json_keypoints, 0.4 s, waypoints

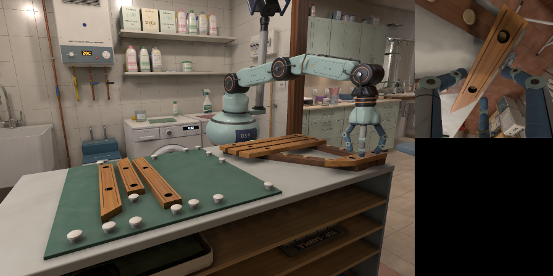R 723 41 64, 6 -1 -100, 100 -3 6, 72, tips 0 -44 147, 38 22 146, -38 22 147. Base. Camera 1204 -772 294, -88 42 -21, 43 90 -3
{"arm": {"points": [715.8, 42.4, 183.6, 677.4, 42.6, 61.0, 768.9, 39.7, 66.7], "thumb": [0.0, -43.7, 146.6], "index": [37.9, 21.9, 146.4], "middle": [-38.1, 22.2, 146.8]}, "base": [0.0, 0.0, 0.000]}

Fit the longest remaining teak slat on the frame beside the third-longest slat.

{"arm": {"points": [677.6, -30.2, 205.3, 639.4, -18.7, 83.1, 727.8, -44.3, 87.8], "thumb": [0.0, -43.6, 146.7], "index": [37.7, 21.6, 146.3], "middle": [-38.3, 22.4, 147.0]}, "base": [0.0, 0.3, 0.000]}
